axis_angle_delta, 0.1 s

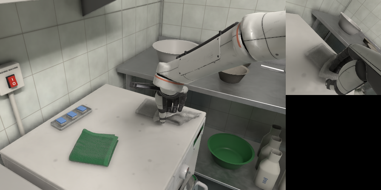R 686 125 40, 10 -4 -99, 92 -39 11, 27, tips 22 41 177, 30 91 178, 6 87 178, -18 91 172, -39 93 155. Camera -22 363 546, 85 -18 -49, -19 -98 2

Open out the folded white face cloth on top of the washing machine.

position: -0.1 0.1 0.0; gripper: 1.9; thumb: 0.0 0.4 0.0; index: 0.0 -0.4 0.0; middle: 0.0 -0.5 0.0; ring: 0.0 -0.4 0.0; little: 0.0 -0.6 0.0
